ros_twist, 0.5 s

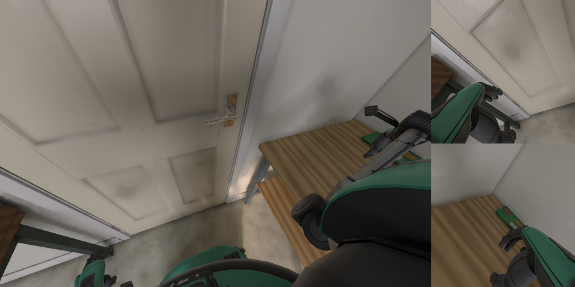R 233 -696 941, 2 -8 -100, 25 -97 8, 50, tips 15 14 124, 24 79 125, 6 79 125, -10 40 66, -22 39 59. L 254 293 646, 17 5 -98, -95 -26 -18, 77, tips 15 -13 124, 21 -106 124, 4 -106 126, -13 -107 121, -21 -38 54. Base. Head -20 42. Camera 117 -28 1330, 63 -25 -74, -34 -94 3

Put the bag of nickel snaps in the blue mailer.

right_twist: {linear: {x: 0.000, y: 0.000, z: 0.000}, angular: {x: 0.00, y: 0.00, z: 0.00}}
right_gripper: {position: 0.050}
right_thumb: {thumb_x: 0.000, thumb_y: 0.000, thumb_z: 0.000}
right_index: {index_x: 0.000, index_y: 0.000, index_z: 0.000}
right_middle: {middle_x: 0.000, middle_y: 0.000, middle_z: 0.000}
right_ring: {ring_x: 0.000, ring_y: 0.000, ring_z: 0.000}
right_little: {little_x: 0.000, little_y: 0.000, little_z: 0.000}
left_twist: {linear: {x: 0.000, y: 0.000, z: 0.000}, angular: {x: 0.00, y: 0.00, z: 0.00}}
left_gripper: {position: 0.077}
left_thumb: {thumb_x: 0.000, thumb_y: 0.000, thumb_z: 0.000}
left_index: {index_x: 0.000, index_y: 0.000, index_z: 0.000}
left_middle: {middle_x: 0.000, middle_y: 0.000, middle_z: 0.000}
left_ring: {ring_x: 0.000, ring_y: 0.000, ring_z: 0.000}
left_little: {little_x: 0.000, little_y: 0.000, little_z: 0.000}
cmd_vel: {linear: {x: 0.151, y: -0.260}, angular: {z: -0.001}}
head: {pan: 0.00, tilt: 0.00}
